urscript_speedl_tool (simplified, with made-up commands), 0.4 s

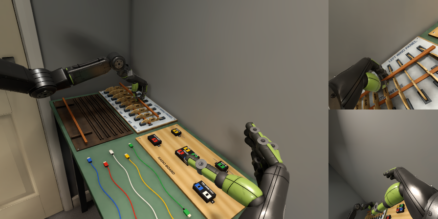R 112 196 252, -45 -7 89, 87 -26 42, 96, tips 15 -12 123, 21 106 124, 4 106 125, -13 107 122, -28 104 102. L -85 444 891, 1 100 3, -83 3 -56, 4, tips 15 -36 125, 24 -55 126, 6 -55 126, -10 -40 60, -21 -39 55. Base. Camera 484, 4 49 87, 100 -9 0

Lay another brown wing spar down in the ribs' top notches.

right: speedl(in_tool([0.000, 0.000, 0.000, 0.00, 0.00, 0.00]), a=5)
right: rq_move(0)
right: set_thumb([0.000, 0.000, 0.000])
right: set_index([0.000, 0.000, 0.000])
right: set_middle([0.000, 0.000, 0.000])
right: set_ring([0.000, 0.000, 0.000])
right: set_little([0.000, 0.000, 0.000])
left: speedl(in_tool([0.001, 0.002, 0.013, -0.08, 0.02, 0.00]), a=5)
left: rq_move(255)
left: set_thumb([0.000, 0.000, 0.000])
left: set_index([0.000, 0.000, 0.000])
left: set_middle([0.000, 0.000, 0.000])
left: set_ring([0.000, 0.000, 0.000])
left: set_little([0.000, 0.000, 0.000])
set_base([0.000, 0.000, 0.000])
